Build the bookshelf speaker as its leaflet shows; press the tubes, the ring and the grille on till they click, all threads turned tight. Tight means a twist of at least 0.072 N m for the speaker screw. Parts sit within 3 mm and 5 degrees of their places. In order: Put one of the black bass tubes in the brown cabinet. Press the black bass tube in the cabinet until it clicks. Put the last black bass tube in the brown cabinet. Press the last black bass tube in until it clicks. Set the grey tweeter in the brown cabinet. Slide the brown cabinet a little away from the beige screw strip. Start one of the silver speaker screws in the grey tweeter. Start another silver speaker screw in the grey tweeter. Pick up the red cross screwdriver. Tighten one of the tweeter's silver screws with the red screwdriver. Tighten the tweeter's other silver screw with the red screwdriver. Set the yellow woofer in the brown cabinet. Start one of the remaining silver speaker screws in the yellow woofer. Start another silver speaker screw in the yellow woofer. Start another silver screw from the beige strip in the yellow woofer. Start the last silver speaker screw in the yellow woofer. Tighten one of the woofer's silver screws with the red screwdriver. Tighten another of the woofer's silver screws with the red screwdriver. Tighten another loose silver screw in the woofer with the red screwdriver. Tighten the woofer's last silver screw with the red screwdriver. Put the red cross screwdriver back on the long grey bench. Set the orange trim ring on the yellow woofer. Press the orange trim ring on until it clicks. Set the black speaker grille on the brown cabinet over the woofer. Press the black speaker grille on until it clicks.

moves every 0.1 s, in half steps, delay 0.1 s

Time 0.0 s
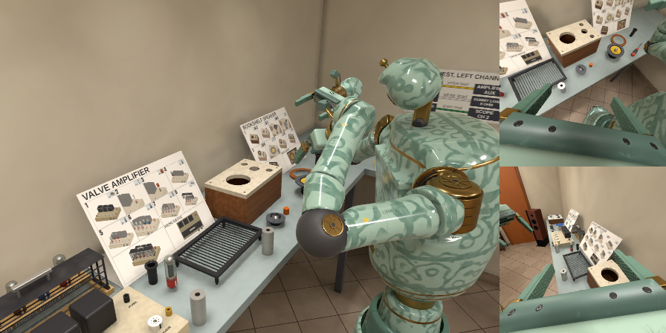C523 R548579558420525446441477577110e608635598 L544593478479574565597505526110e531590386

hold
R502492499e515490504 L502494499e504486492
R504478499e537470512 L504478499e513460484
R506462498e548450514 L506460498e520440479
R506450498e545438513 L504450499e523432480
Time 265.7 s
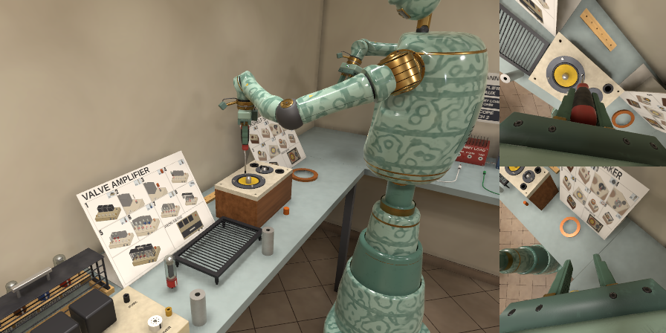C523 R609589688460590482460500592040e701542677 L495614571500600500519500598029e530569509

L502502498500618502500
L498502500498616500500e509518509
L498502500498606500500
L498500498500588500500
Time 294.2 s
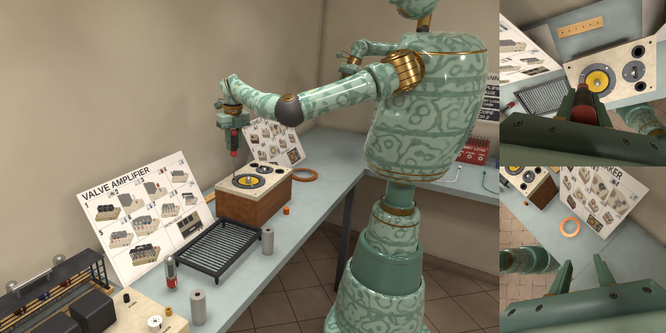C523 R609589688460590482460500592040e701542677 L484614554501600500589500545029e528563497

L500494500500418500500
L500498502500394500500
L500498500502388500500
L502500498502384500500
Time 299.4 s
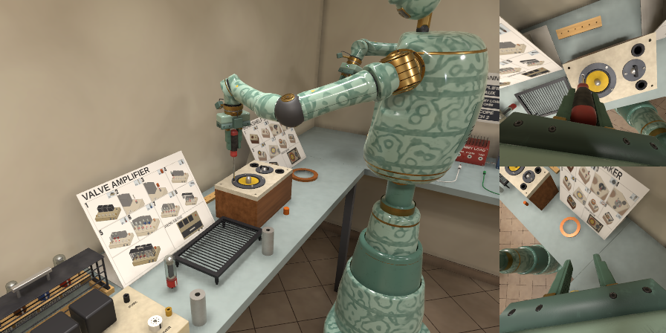C523 R609589688460590482460500592040e701542677 L484614554500600500589500545029e528563497

L502496498500418502500
L501498496502396500500
L500498500502388500500
L502498500502384500500
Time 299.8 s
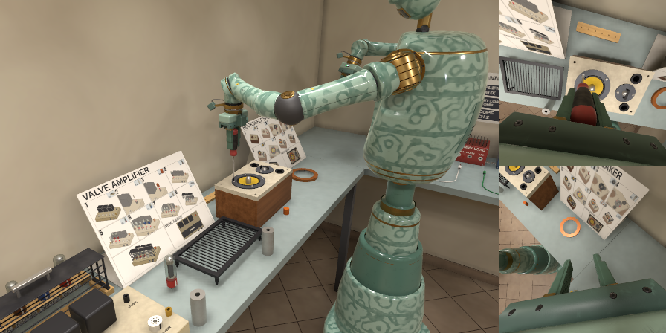C523 R609589688460590482460500592040e701542677 L484613554499600500547500588029e527561496

L502498500502382500500
L502498498502382500500
L500500500500382498500
L500498500500382498500
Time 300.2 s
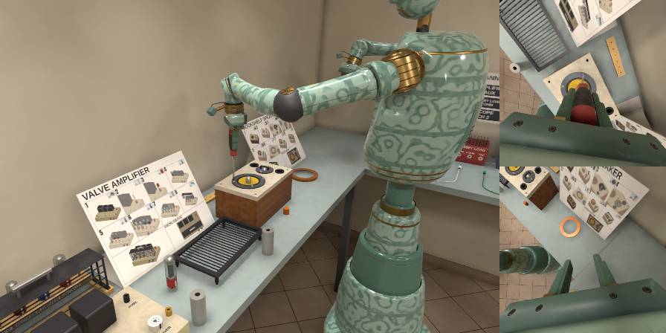C523 R609589688460590482460500592040e701542677 L484613554499600500461500592029e527559495

L502498500502382500500
L502498500502382500500
L500498500500382500500
L500498502500382500500
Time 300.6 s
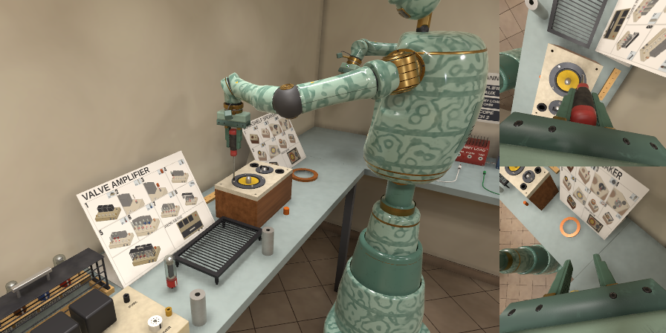C523 R609589688460590482460500592040e701542677 L484613554500600500404500528029e526556495

L502498500502382500500
L502498498502382500500e495480497
L502500498502382500500
L500498500502382500500
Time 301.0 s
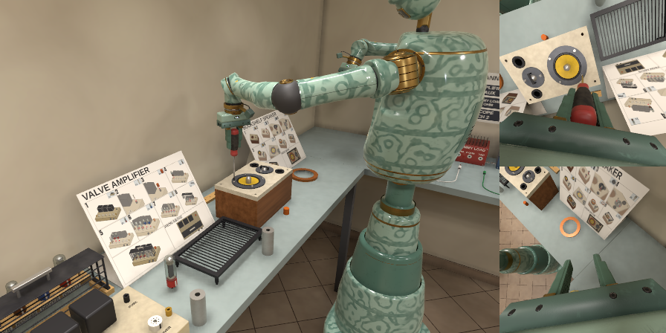C523 R609589688460590482460500592040e701542677 L484613554500600500418500443029e525553495

L500498500502382500500
L500498502500382500500
L500498502500384500500
L502500498502396500500
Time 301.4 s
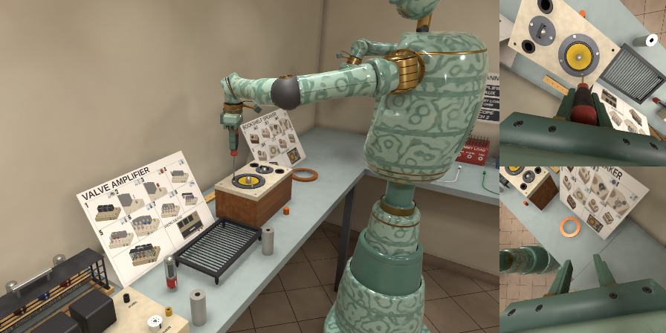C523 R609589688460590482460500592040e701542677 L484613554500600500493500400029e525550495

L500498498502414500500
L500498498502448500500
L500498500500482500500
hold
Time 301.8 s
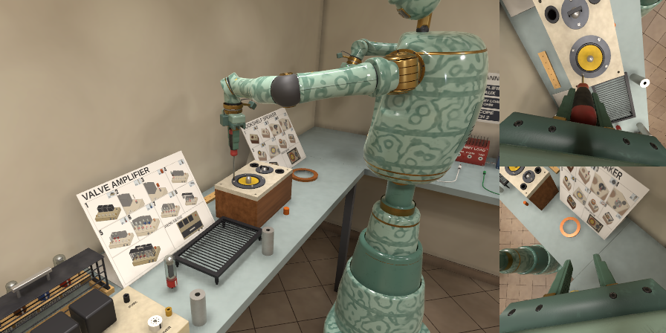C523 R609589688460590482460500592040e701542677 L484613554500600500543500410029e525548495

L500498500500500500500
L500500500
L502506500
L502510500500506500500
L500508500500538500500
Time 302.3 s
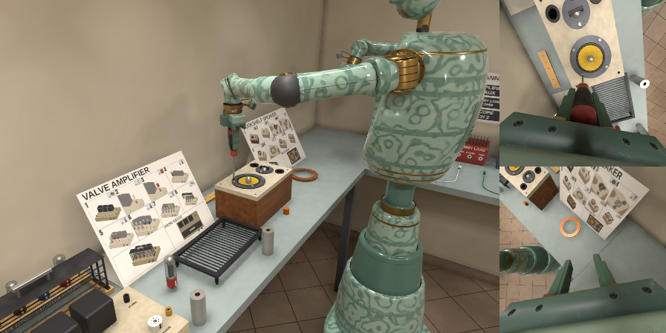C523 R609589688460590482460500592040e701542677 L484613554500600500544500410029e525548495

L500506500498574500500
L500506500498600500500
L500506500498612500500
L500506498500608500500
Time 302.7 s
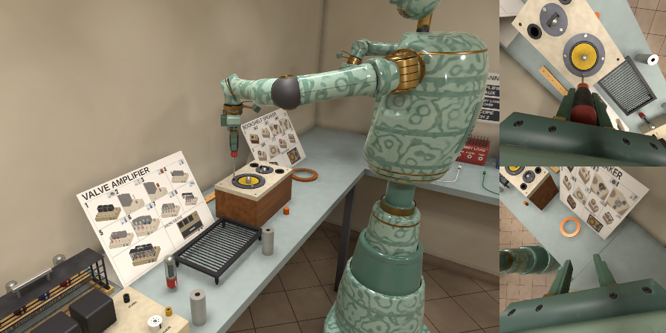C523 R609589688460590482460500592040e701542677 L484614554500600500497500400029e525550496

L502506498500596500500
L500506498500580500500
L502506500498564500500
L502506500498556500500
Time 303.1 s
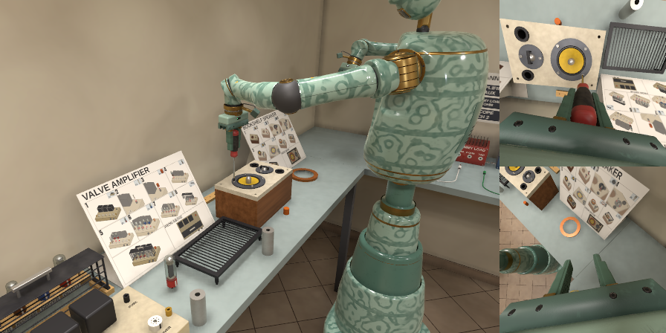C523 R609589688460590482460500592040e701542677 L484614554500600500433500426029e525553495

L501506496500554500500
L501506496500554500500e500502498
L502506500498554500500
L502506500498542500500
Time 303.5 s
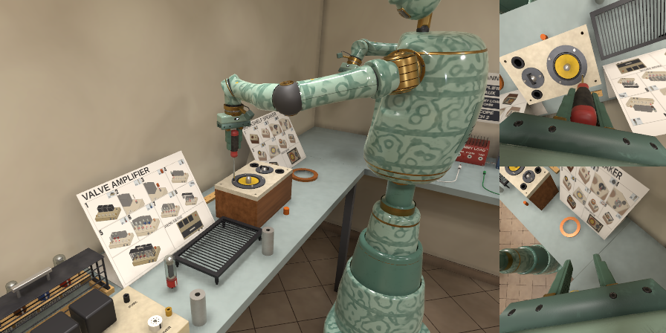C523 R609589688460590482460500592040e701542677 L484614554499600501409500458029e526554495

L500500500500498500500
hold
hold
hold
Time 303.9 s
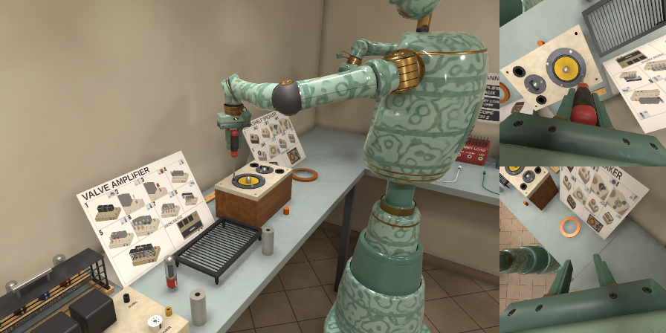C523 R609589688460590482460500592040e701542677 L484614554500600500406500466029e525554495

hold
L500476500
L502454498500496500500
L507446495500482500500
L513452492500466500500
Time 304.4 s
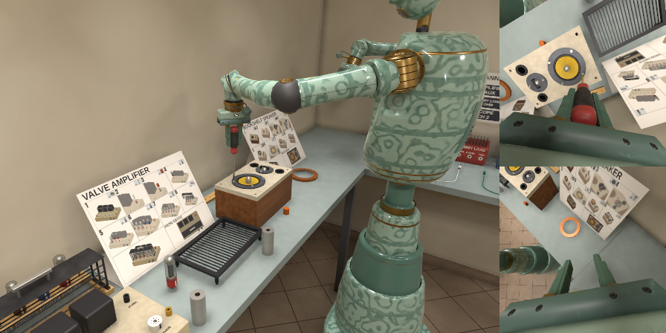C523 R609589688460590482460500592040e701542677 L484609554499600500406499465029e525551494

L520468485502442500500
L524488482502420498500
L529496481502408498500
L529498481500406498500
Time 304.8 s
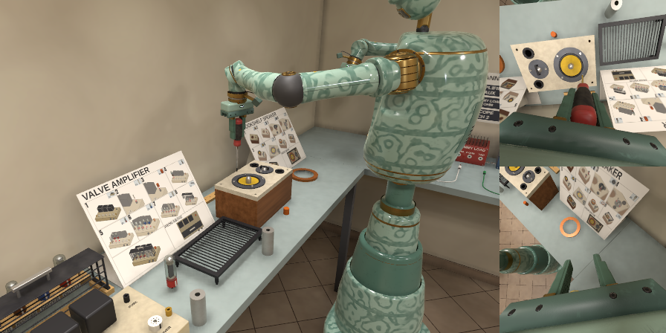C523 R609589688460590482460500592040e701542677 L488603552499600501428500430029e525547489

L531500481502404498500
L531500481502404498500
L531500479502404498500
L529504481500408498500
